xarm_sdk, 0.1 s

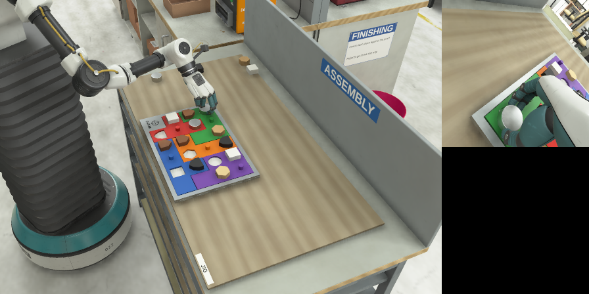R 350 -603 48, 3 1 -100, -6 -100 -1, 35, tips 15 20 124, 24 71 125, 6 71 125, -10 43 56, -22 42 51. Base. Camera -551 -1486 1021, 55 49 -68, 67 -74 0
arm.set_servo_cartesian([349.5, -602.7, 47.5, -179.2, -1.5, -3.2])
arm.set_gripper_position(313)
arm.move_thumb(14.9, 20.4, 124.2)
arm.move_index(24.1, 70.6, 125.4)
arm.move_middle(6.0, 70.9, 125.0)
arm.move_ring(-10.4, 43.2, 55.5)
arm.move_little(-22.0, 42.2, 50.7)
base.move(0.0, 0.0, 0.0)

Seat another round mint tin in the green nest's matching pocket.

arm.set_servo_cartesian([349.4, -602.6, 46.5, -179.2, -1.5, -3.2])
arm.set_gripper_position(182)
arm.move_thumb(14.9, 27.3, 123.2)
arm.move_index(23.1, 66.6, 124.4)
arm.move_middle(6.0, 67.9, 124.0)
arm.move_ring(-10.6, 43.5, 55.3)
arm.move_little(-21.3, 41.3, 51.3)
